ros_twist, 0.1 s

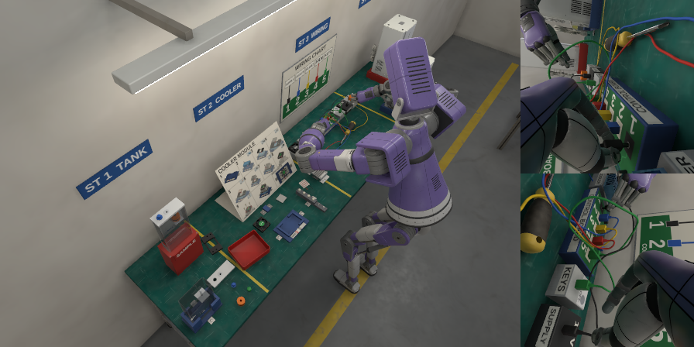R 544 -384 117, 71 -15 -69, 24 97 4, 11, tips 15 29 125, 15 65 126, 7 43 74, -10 40 66. L 562 -93 67, 68 -18 -71, 18 98 -7, 0, tips 15 -36 124, 16 -57 125, 7 -45 63, -10 -43 55. Base. Camera -312 1105 1454, 47 -42 -78, -67 -75 -1

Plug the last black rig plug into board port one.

right_twist: {linear: {x: 0.000, y: 0.000, z: 0.000}, angular: {x: 0.00, y: 0.00, z: 0.00}}
right_gripper: {position: 0.010}
right_thumb: {thumb_x: 0.000, thumb_y: 0.000, thumb_z: 0.000}
right_index: {index_x: 0.000, index_y: 0.000, index_z: 0.000}
right_middle: {middle_x: 0.000, middle_y: 0.000, middle_z: 0.000}
right_ring: {ring_x: 0.000, ring_y: 0.000, ring_z: 0.000}
left_twist: {linear: {x: 0.003, y: 0.005, z: -0.018}, angular: {x: -0.13, y: 0.00, z: 0.12}}
left_gripper: {position: 0.000}
left_thumb: {thumb_x: 0.000, thumb_y: 0.000, thumb_z: 0.000}
left_index: {index_x: 0.000, index_y: 0.000, index_z: 0.000}
left_middle: {middle_x: 0.000, middle_y: 0.000, middle_z: 0.000}
left_ring: {ring_x: 0.000, ring_y: 0.000, ring_z: 0.000}
cmd_vel: {linear: {x: 0.000, y: 0.000}, angular: {z: 0.00}}
